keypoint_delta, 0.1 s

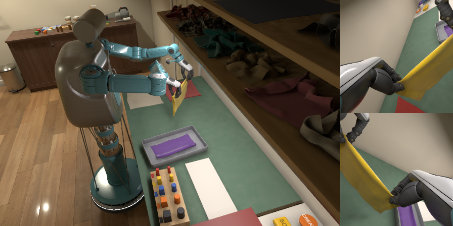R -16 835 1284, 1 100 0, 97 -1 -23, 1, tips 13 35 125, 21 50 126, 5 52 126. L 70 835 1483, 0 100 0, -90 0 43, 0, tips 16 -34 125, 22 -50 126, 4 -49 125. Base. Camera 1033, -4 60 80, 100 6 0

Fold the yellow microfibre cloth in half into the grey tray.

R500500499504499500495500502t506532486i499480491m500491495 L500500500504499498495499502t502470487i496520491m501507496 B499500451
